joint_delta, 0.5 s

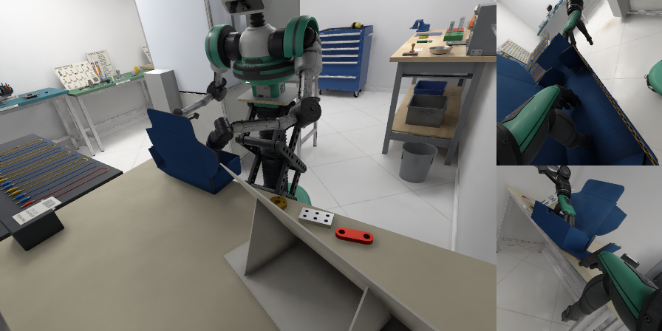R joints -20 28 10 111 85 -46 -57, 401 -231 802, 29 38 -88, 73 51 46, 96, tips 15 -12 123, 19 98 127, 3 104 125, -13 107 122, -28 104 102. L joints 41 17 -38 79 64 -76 -63, 508 21 823, 10 -2 -99, 2 100 -2, 65, tips 15 -5 124, 20 -82 125, 4 -88 125, -13 -89 122, -28 -91 109. Torso joints 282. Base. Camera 1091 648 1333, -69 -52 -51, -54 83 -11

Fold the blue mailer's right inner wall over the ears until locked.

R592579477523510411577500t500500500i503514495m502504499 L500496488489486503501506t500499500i502487500m500500500r500499500l500499500 B500500500
